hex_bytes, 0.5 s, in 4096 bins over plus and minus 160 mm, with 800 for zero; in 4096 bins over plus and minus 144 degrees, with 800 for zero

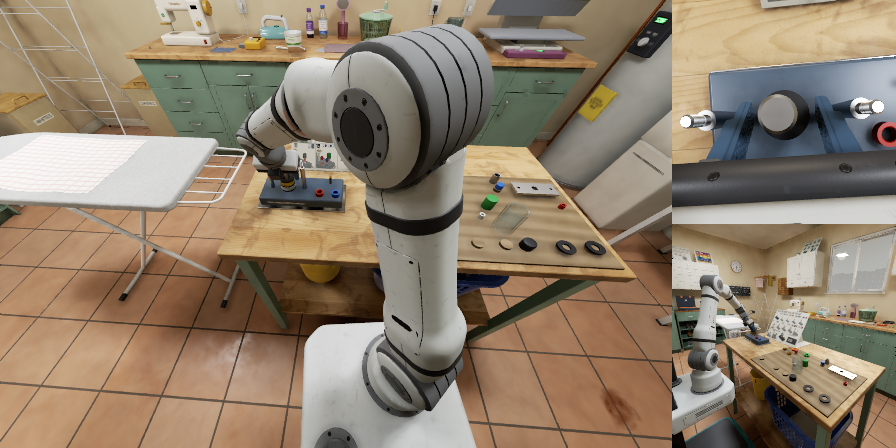R -152 436 549, 4 86 50, 100 0 -7, 54. Base. Camera 527, 0 77 63, 100 0 0

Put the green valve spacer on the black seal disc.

7C1804659800800800830800800800
